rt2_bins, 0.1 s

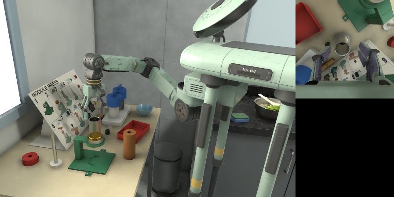R 607 218 156, 3 3 -100, 28 96 3, 80. Base. Camera -143 907 644, 51 -77 -37, -82 -56 4

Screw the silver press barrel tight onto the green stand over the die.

0 131 126 126 126 128 131 85 128 128 128
